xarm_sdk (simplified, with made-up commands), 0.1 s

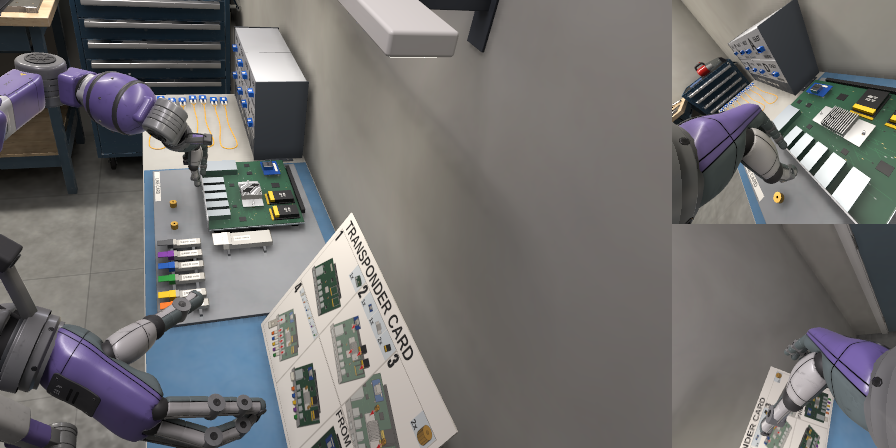R 421 -356 414, 86 43 -26, 35 -89 -30, 96, tips 15 -12 123, 21 106 124, 4 106 125, -13 107 122. L 448 417 96, 8 -2 -100, -35 -94 -1, 16, tips 15 -25 125, 15 -69 126, 6 -44 74, -10 -40 66. Base. Camera 397 -669 815, 28 74 -61, 96 -26 11
right.set_servo_cartesian([421.3, -355.8, 413.7, -131.0, -66.2, -25.0])
right.set_gripper_position(850)
right.move_thumb(14.9, -12.0, 123.1)
right.move_index(21.1, 105.7, 124.2)
right.move_middle(3.9, 106.3, 125.3)
right.move_ring(-12.5, 106.7, 121.6)
left.set_servo_cartesian([448.2, 417.4, 95.8, -179.4, -4.5, -20.4])
left.set_gripper_position(145)
left.move_thumb(15.2, -24.6, 124.8)
left.move_index(15.2, -68.5, 125.6)
left.move_middle(6.1, -43.6, 74.1)
left.move_ring(-9.9, -40.2, 66.0)
base.move(0.0, 0.0, 0.0)

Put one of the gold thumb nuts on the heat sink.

right.set_servo_cartesian([421.3, -355.9, 413.7, -131.1, -66.2, -25.0])
left.set_servo_cartesian([404.8, 417.6, 90.8, -180.1, -2.3, -27.9])
left.set_gripper_position(98)
left.move_thumb(15.2, -26.6, 124.8)
left.move_index(15.2, -67.5, 125.6)
left.move_middle(6.1, -43.5, 75.1)
left.move_ring(-9.9, -40.2, 67.0)
